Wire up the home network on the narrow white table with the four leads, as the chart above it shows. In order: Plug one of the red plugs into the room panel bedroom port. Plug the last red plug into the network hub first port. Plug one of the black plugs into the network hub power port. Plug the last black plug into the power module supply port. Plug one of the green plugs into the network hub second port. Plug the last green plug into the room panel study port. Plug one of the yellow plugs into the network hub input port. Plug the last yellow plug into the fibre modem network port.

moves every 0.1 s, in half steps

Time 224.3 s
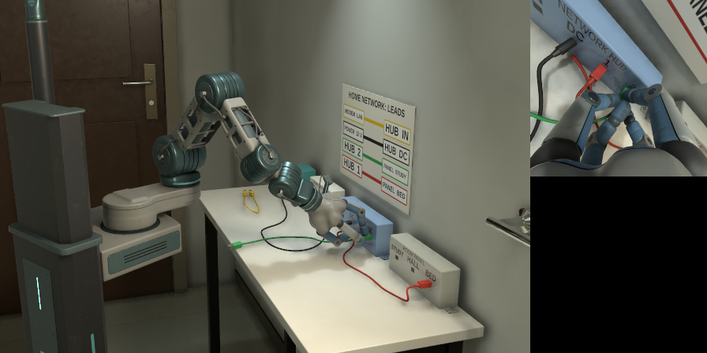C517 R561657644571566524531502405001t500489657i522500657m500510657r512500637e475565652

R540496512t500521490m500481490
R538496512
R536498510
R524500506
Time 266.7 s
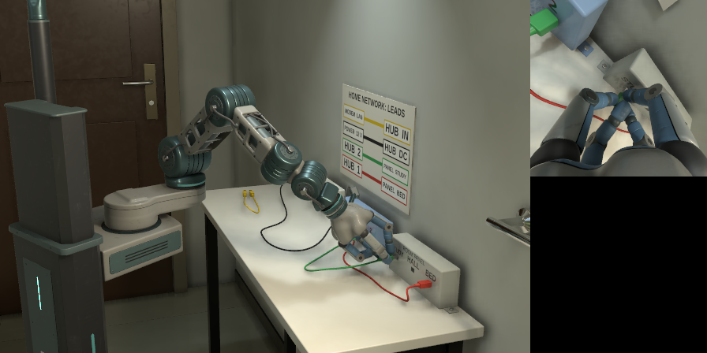C517 R571656611567574507524486404010t500486658i523500657m500516660r512500637e481571643

R506502502
R506504500t500499500
R506504498
R506504500i499500500m500492497
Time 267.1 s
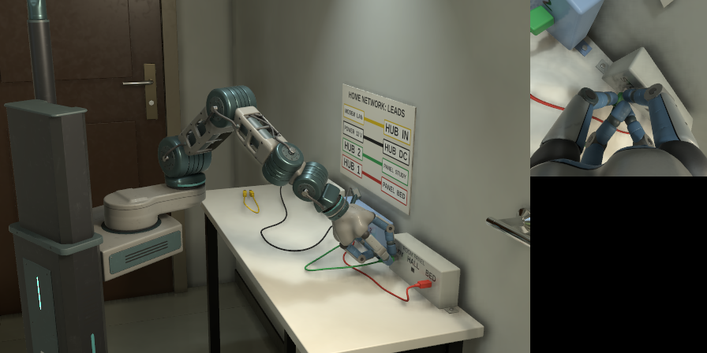C517 R572657610568574506524486404011t500484658i523500657m500514660r512500637e481572643

Rt500504499
Rt500506498
R502498502t500509497m500493497
R504496504
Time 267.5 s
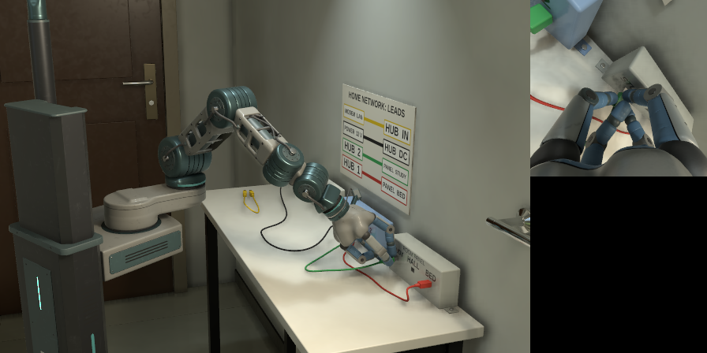C517 R572657610568574506524486404010t500485658i522500657m500515660r512500637e482572643

hold
R502500506
R502500504500500494500
R504500502502500490500t500500499
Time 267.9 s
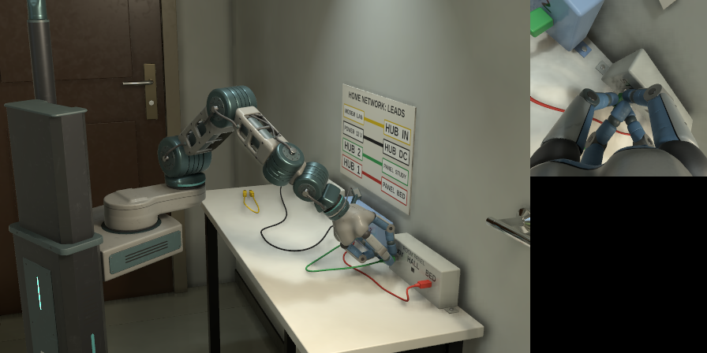C517 R572657611569573506524486404010t500487658i522500657m500516661r512500637e481572643

R504500500506498482500
R502500500508498478500t500500498
R500500500506500484500t500502498m500493497
Rt500504497m500493497
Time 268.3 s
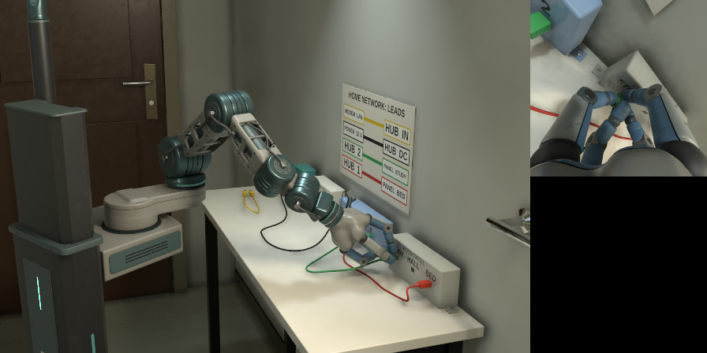C517 R573657611577563510522487403011t500484658i522500657m500514660r512500637e480574639

Rt500507497
R500500500
Rt500494500m500503500
Rt500489501m500504500
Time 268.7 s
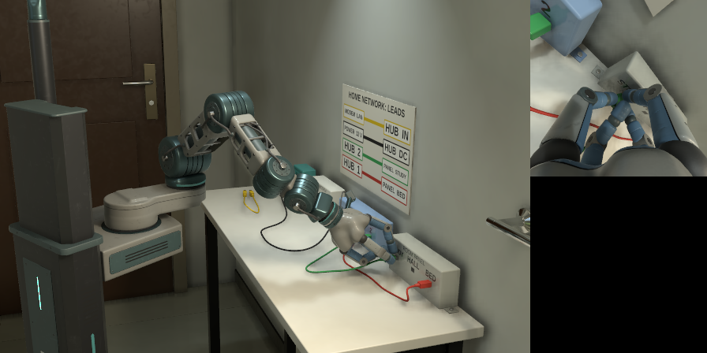C517 R573657611577563510522487403012t500484657i522500657m500515660r512500637e480575639

Rt500486501m500505500
Rt500495501m500503500
Rt500503500m500501499
Rt500507499m500500498
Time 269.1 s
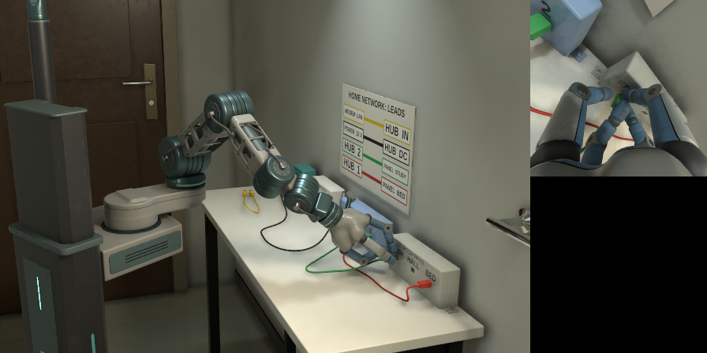C517 R573657611577563510522487403025t500474658i522500657m500519660r512500637e480575639

Rm500501498
Rt500503500
hold
hold
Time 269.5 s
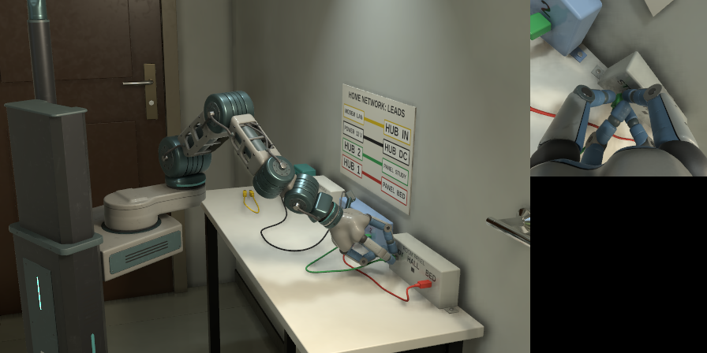C517 R573657611577563510522487403020t500480658i522500657m500519658r512500637e480575639

R496498498504498502500
R492498496508494502500
R488502492512492504500
R484506492514490506500
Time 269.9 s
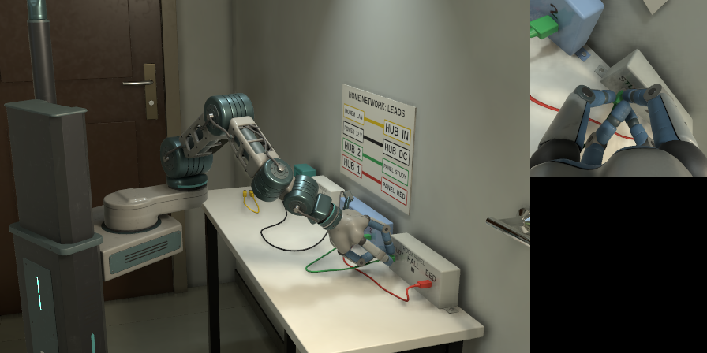C517 R571657610575564517527494404020t500480658i522500657m500520658r512500637e480575636

R486506494512490504500
R488506496508494502500
R494502498
hold
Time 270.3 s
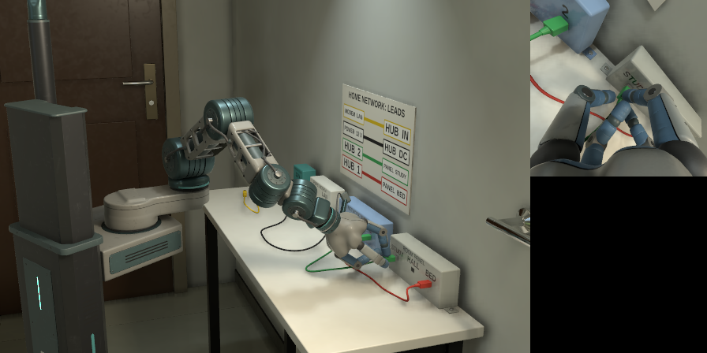C517 R569658610573564523530499405020t500480658i522500657m500520658r512500637e480577631

hold
hold
Rt500514498m500486497
hold
Rt500511498
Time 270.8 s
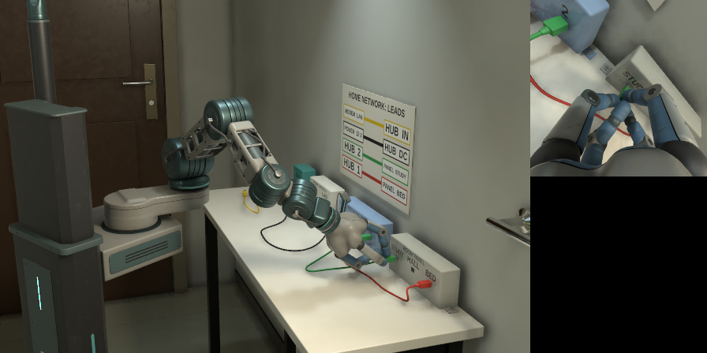C517 R569658610573564523530499405003t500490657i522500657m500512657r512500637e480577631

Rt500506498m500492497
Rt500509496m500487494
Rt500513494m500482491
Rt500516492m500480489
Rt500518490m500479487
Rt500521487m500478486
Rt500523484
hold
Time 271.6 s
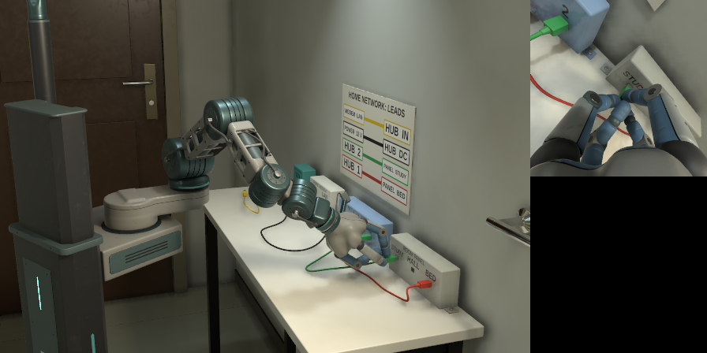C517 R569658609573564523530499405001t500491658i522500657m500511658r512500637e480577631

hold
R506500502
R510500504e506512502
R516498506
R520498508500498500500
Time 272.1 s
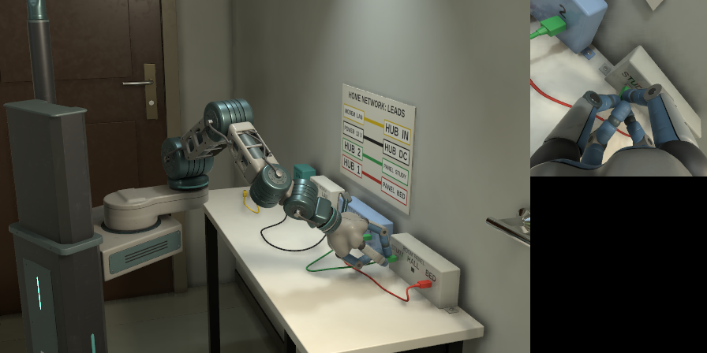C517 R570657609573564523530500405001t500491657i522500657m500511657r512500637e480578631

R522498510t500503498m500492496
R524498510t500505496m500487494
R530498512t500508495m500482491
R532498512t500512493m500481490
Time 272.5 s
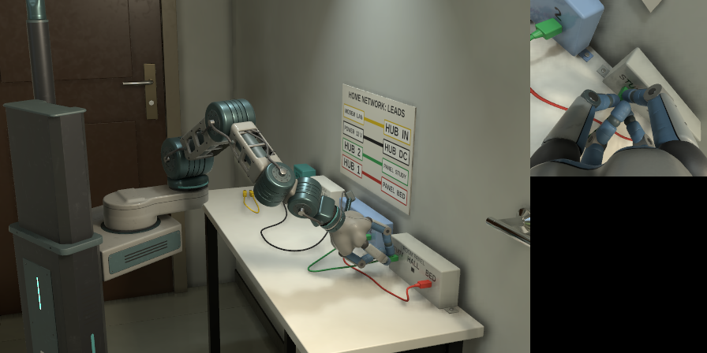C517 R571657610572565523530500405002t500489657i522500657m500510657r512500637e482578631

R536496516t500516492m500481489
R542496516t500520490m500480487
R542496518
hold
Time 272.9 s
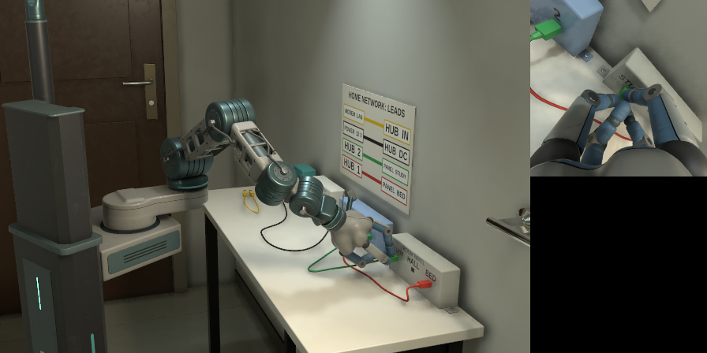C517 R571657610571566523530501405001t500490657i522500657m500510657r512500637e482578631

R538498516
R532498512
R520502510
R510504504
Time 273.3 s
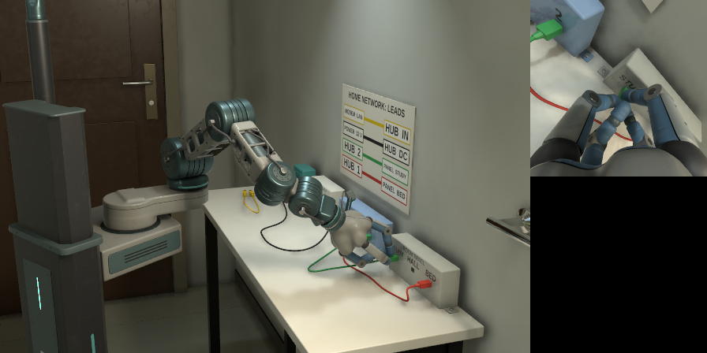C517 R571657610572565523530500405001t500491657i522500657m500511657r512500637e482578631

R504504502
R500504502
R500504502t500505497m500489495
Rt500507496m500484493
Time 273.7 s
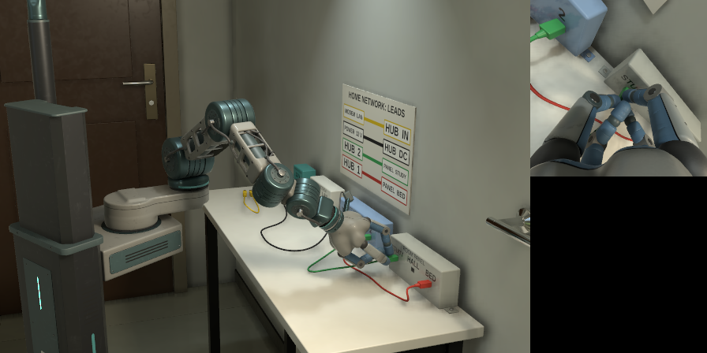C517 R571657610573564524531499405001t500491657i522500657m500512657r512500637e481578631

R502502500t500509494m500482492
Rt500512492m500481490
Rt500516489m500479487
R504502504t500520487m500478486
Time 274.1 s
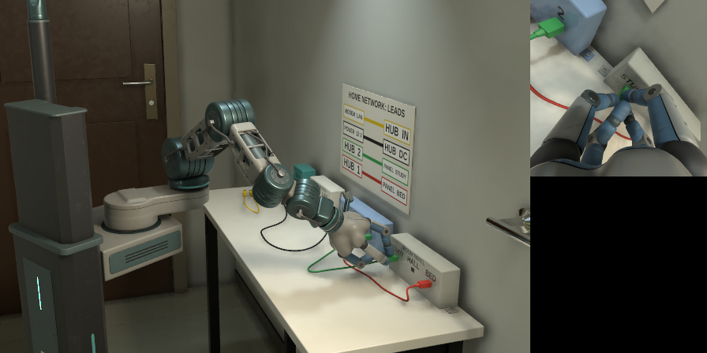C517 R571657610573564523531499405001t500489658i522500657m500510657r512500637e481578631

R508500504
R514500506
R520498508t500506498m500495497
R524498510t500510496m500491494
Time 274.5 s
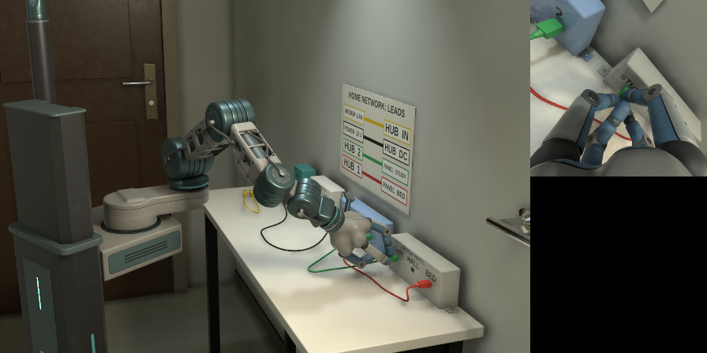C517 R571657610573565523531500405001t500489657i522500657m500510657r512500637e482578631

R530498512t500515495m500488492
R536498512t500518492m500484489
R540498512t500521490m500479487
R546498513t500522488m500479487
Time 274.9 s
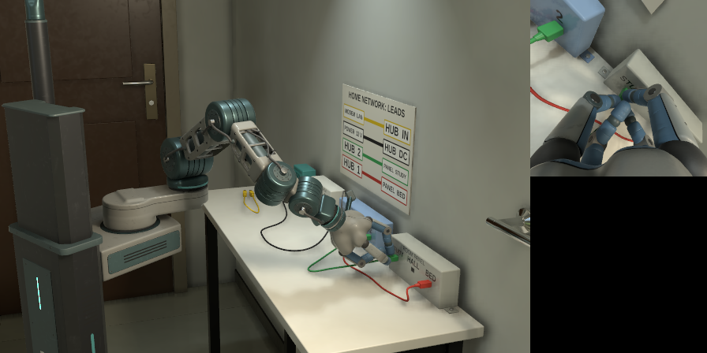C517 R571657610572566524531501405001t500492657i522500657m500512657r512500637e482578631

R550496515
hold
R508506500500500502500 B500500500
hold
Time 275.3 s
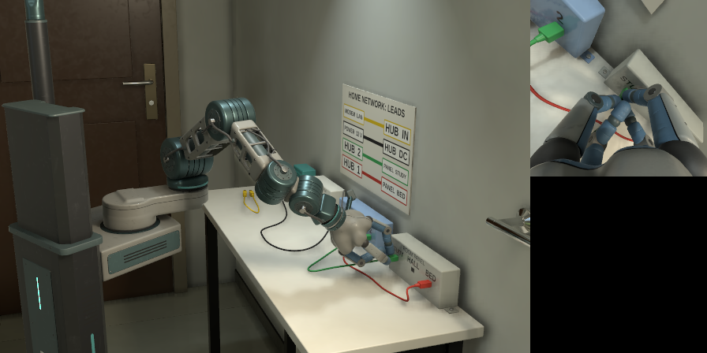C517 R571657611571567524530502405001t500493658i522500657m500513657r512500637e482577631

Rt500501497m500490496
Rt500502495m500486495
R512504502t500502493
R508502504t500507492
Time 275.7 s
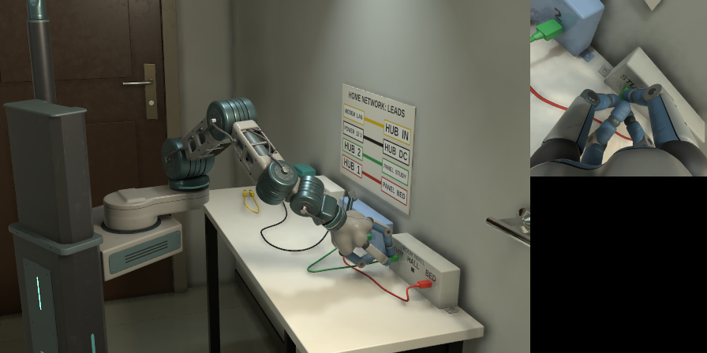C517 R571658610570567523530502405002t500489656i522500657m500510657r512500637e482578631

R504502504t500512492
Rt500506494i511500500m500503499
R502500506t500499495i513500500m500510500
Rt500494496m500510500
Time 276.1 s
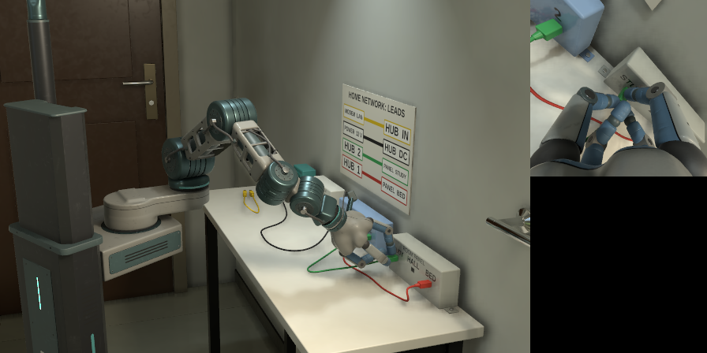C517 R571658610571567524530502405003t500490652i529500657m500512656r512500637e482577631

Rt500488500m500510499
Rt500493504m500510499
R500500498t500498505m500504500
Rt500502504m500500501
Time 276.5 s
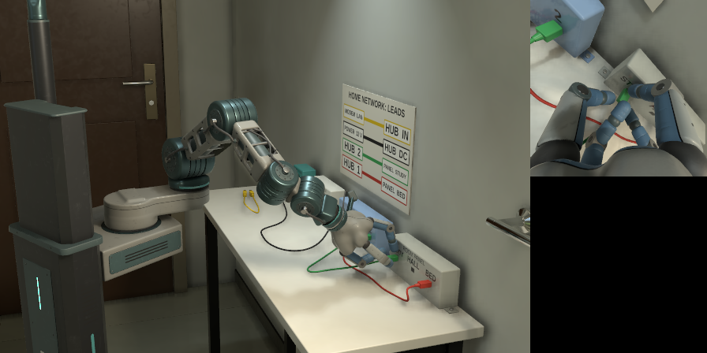C517 R572658611571567524530502405024t500480654i534500657m500523656r512500637e482578631

Rm500497501
Rm500497501
hold
Rt500500501
Rt500499501
Rt500498501
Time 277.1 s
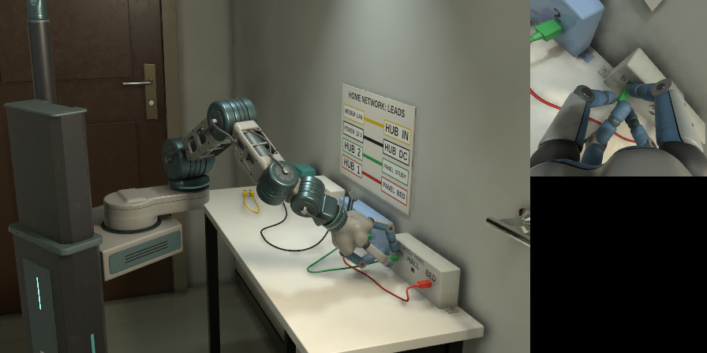C517 R572658610571567524530502405020t500481657i535500657m500520657r512500637e482578631

hold
hold
hold
R500500502
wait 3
R496494500
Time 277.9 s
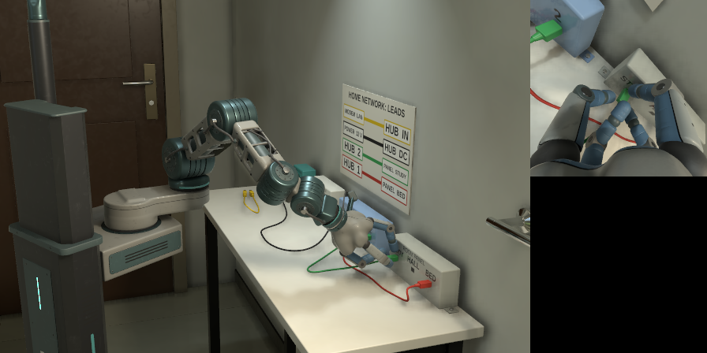C517 R572658611571567524530502405021t500480657i535500657m500520657r512500637e482578631

R492488500
R486478506500498500500
R478470516500496502500
R470464536498492504500
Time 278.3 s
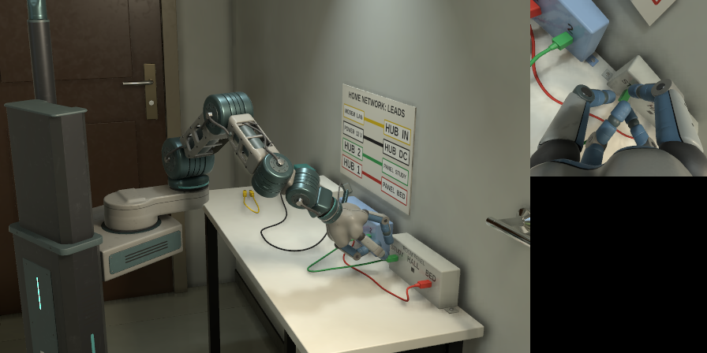C517 R568652613570567525532502405021t500480657i535500657m500520657r512500637e480574633

R461464556496488508500
R455470576494482512500
R453480589494478514500
R451490595492474516500
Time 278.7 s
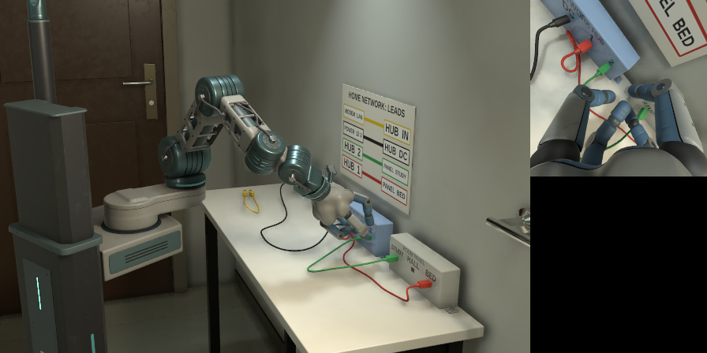C517 R559647627562573530543501409021t500480657i535500657m500520657r512500637e474565645

R451496595490470518500
R449498597490470518500
R451500597490470516500
R451498599488470516500
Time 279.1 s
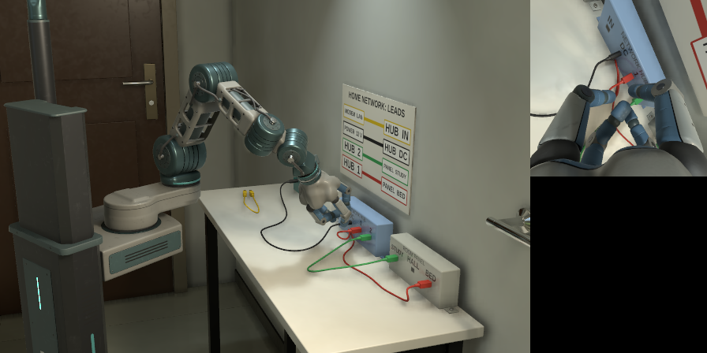C517 R547647651544583536563500422021t500480657i535500657m500520657r512500637e469559658

R451498597488470516500
R451498597486470516500
R451500597486470514500
R451498599484470512500e465490570
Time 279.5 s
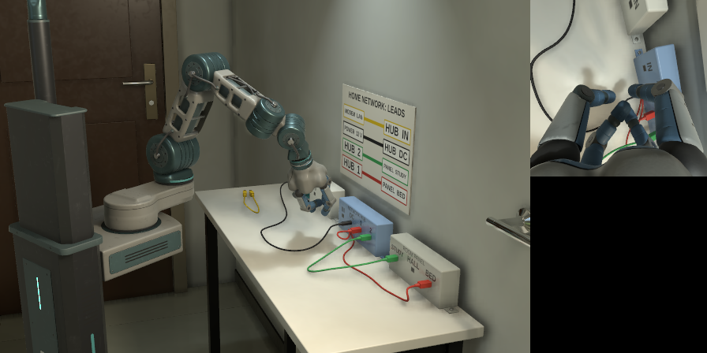C517 R536647672527590534579500438021t500480657i535500657m500520657r512500637e464554672

R449498599484470512500
R449498599484470512500
R451500599484470510500
R451500599482472510500
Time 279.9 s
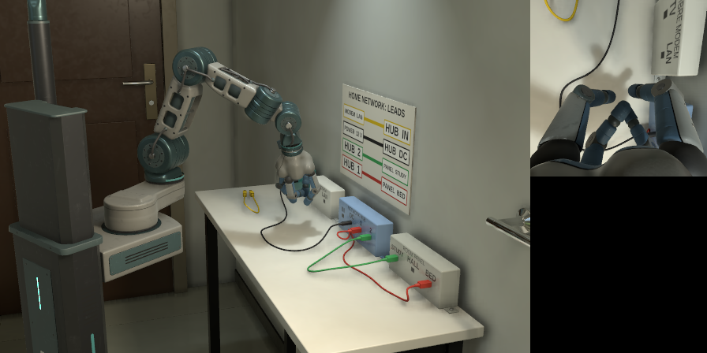C517 R524647694513595527591500458021t500480657i535500657m500520657r512500637e455552686

R449498599482472508500
R449498599482470506500
R449500599482470506500
R449500601482472506500
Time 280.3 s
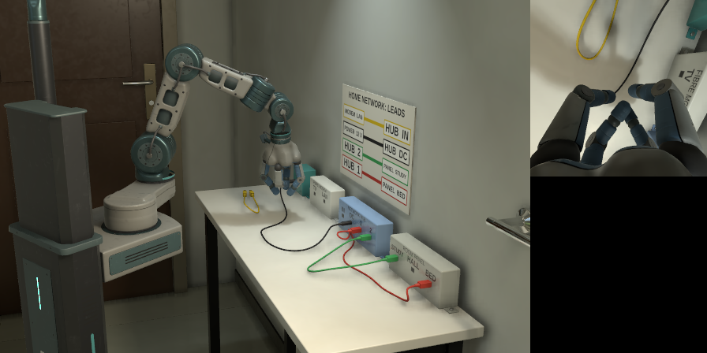C517 R513647715504599516598500478021t500480657i535500657m500520657r512500637e447551698

R449498601480472504500
R447500599480470502500
R447502599482470500500
R451506593484474500500e477512554
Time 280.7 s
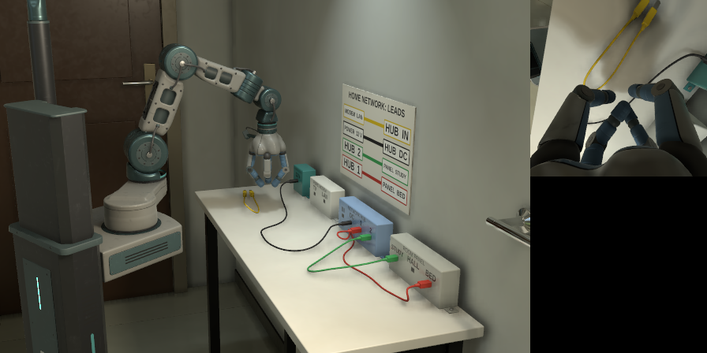C517 R502647737501600502600499500021t500480657i535500657m500520657r512500637e441552709

R455512587486478500500e483516554
R459522576488484500500
R467530564492488500500
R475532548496492500500
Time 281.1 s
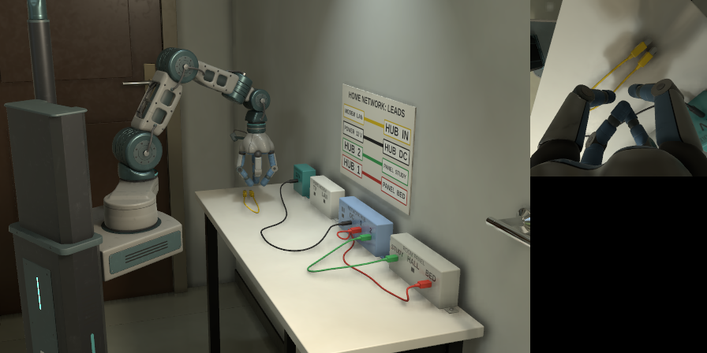C517 R493652752501600494599500512021t500480657i535500657m500520657r512500637e439555719

R482532532498496500500
R492524516
R498516506
R500508500
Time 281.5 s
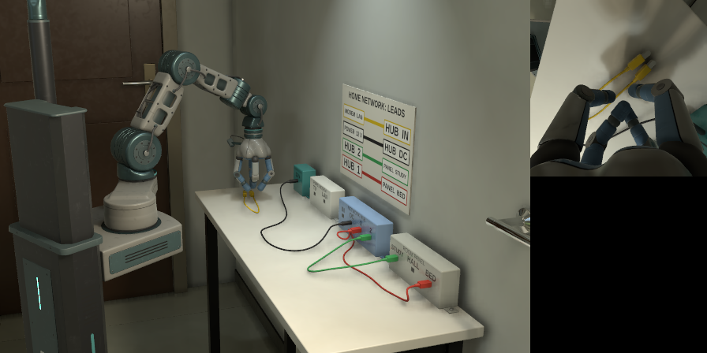C517 R492657755501600493599500513021t500480657i535500657m500520657r512500637e439557723

hold
hold
hold
hold
Ri513500500m500496500
